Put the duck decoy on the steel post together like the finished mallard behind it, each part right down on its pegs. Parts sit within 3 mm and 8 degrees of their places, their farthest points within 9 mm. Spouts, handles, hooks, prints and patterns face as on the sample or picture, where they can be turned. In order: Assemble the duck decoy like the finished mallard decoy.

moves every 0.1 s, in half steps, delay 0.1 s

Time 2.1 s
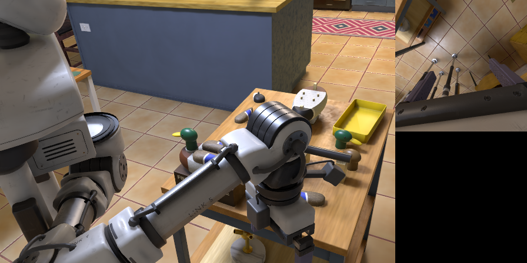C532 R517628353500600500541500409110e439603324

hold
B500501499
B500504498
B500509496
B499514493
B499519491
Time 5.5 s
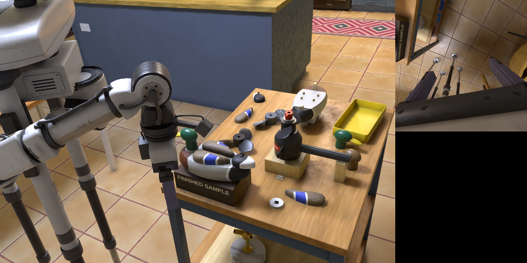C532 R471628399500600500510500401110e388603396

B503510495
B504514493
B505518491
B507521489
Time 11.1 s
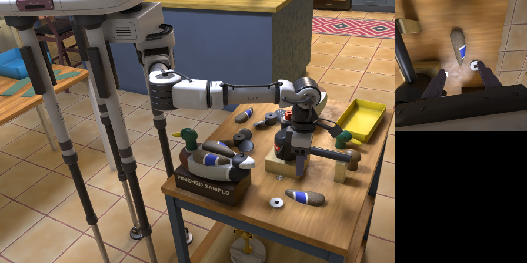C532 R557677464500600501464501407065e469616479

R503550500e503522500
R500530500
R500514500
hold
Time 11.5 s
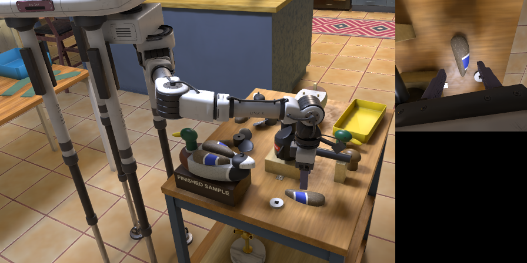C532 R558687464500600500464500407065e469619479

hold
hold
R503516494499504501500
R504534490499506501500
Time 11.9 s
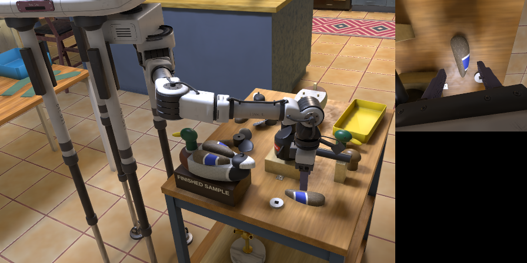C532 R558687464500600500463500407065e470620479

R504548490500506500500
R503548494
R501544499
R499538501e501514501
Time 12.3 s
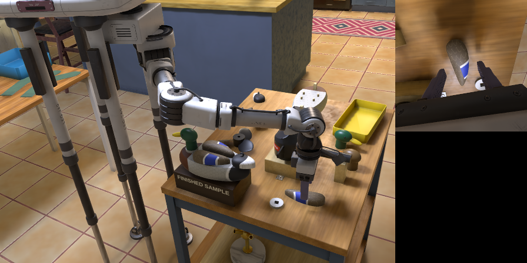C532 R558696462500600500460500408065e471626479

R499528501
R500518500
hold
hold
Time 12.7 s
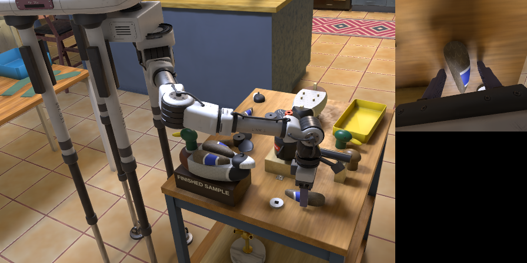C532 R558702462500600500460500408065e472627479

hold
hold
R500504500
R500506500500500500460
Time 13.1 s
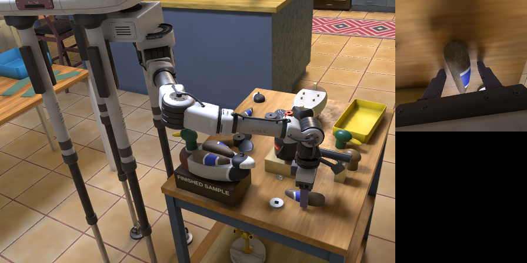C532 R558702462500600500460500408065e472627479

R499506499500500500460
R499502499499500501460
R500500500499500501460
R500500500500500500460
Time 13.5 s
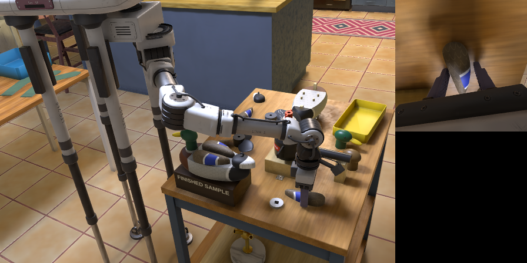C532 R558703462500600500460499408041e472628479

R500500500500500500490
R500500500500500500490
R500500500500500500490
hold
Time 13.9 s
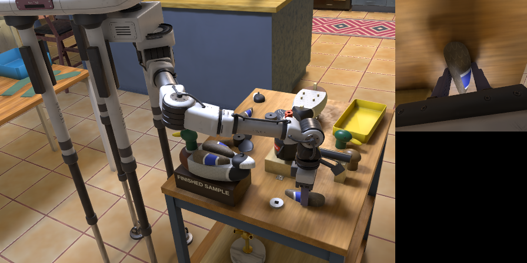C532 R558703462500600500460500408041e472628479

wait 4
R501486499
R501468499
R501436501500496500500
R501410504500490500500
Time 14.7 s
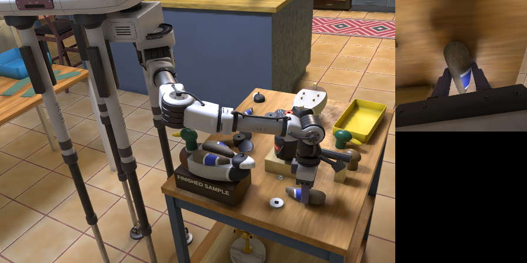C532 R558696462500600500461499408041e471625479

R509386511501482501500e501440501
R517376522501476501500e511434505
R530378541500470500500e523434511
R543394559500466500500e537446516
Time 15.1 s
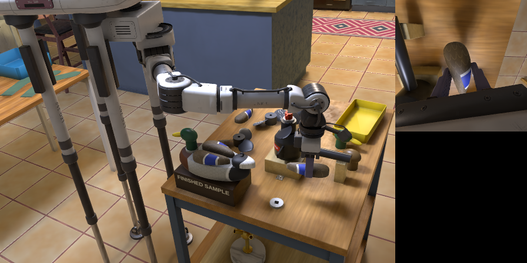C532 R562672467500600500477500403041e473612480

R556418580501464501500e551460522
R568444596501462501500e564476526
R571470608500460500500e570488529
R571484613501458499500e567494531
